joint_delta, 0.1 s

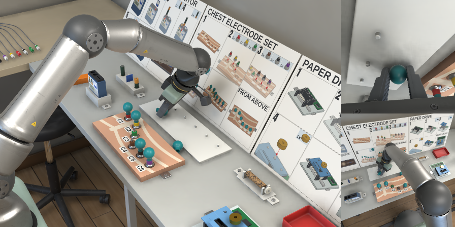R joints -11 43 -6 80 33 73 53, 590 176 866, -24 44 -87, -87 -49 0, 26. Torso joints 423. Camera -43 -967 1707, 42 73 -55, 86 -51 -2

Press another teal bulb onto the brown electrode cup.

R500500500500500499500495
